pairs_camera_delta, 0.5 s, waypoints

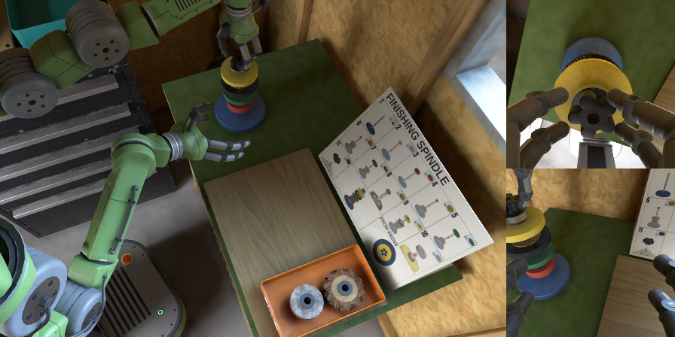R -69 -91 973, 65 -28 71, 65 69 -33, 116, tips 18 -66 147, 18 66 147, -18 66 147, -18 -66 147. L -35 -291 1064, -2 44 90, 65 68 -32, 34, tips 19 22 145, 18 -28 147, -18 -29 146, -18 32 147. Base. Camera 1073, 2 -44 -90

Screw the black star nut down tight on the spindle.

R: position x=+1 y=+1 z=-1 thumb thumb_x=+0 thumb_y=+0 thumb_z=+0 index index_x=+0 index_y=+0 index_z=+0 middle middle_x=+0 middle_y=+0 middle_z=+0 ring ring_x=+0 ring_y=+0 ring_z=+0 | L: position x=-1 y=+1 z=-7 rotation rx=-0.2 ry=-0.3 rz=+0.3 grip=+18 thumb thumb_x=-1 thumb_y=+12 thumb_z=+2 index index_x=+0 index_y=-6 index_z=+1 middle middle_x=+0 middle_y=-6 middle_z=+0 ring ring_x=+0 ring_y=+2 ring_z=+0 | base forward=+0 left=+0 turn_left=+0.0
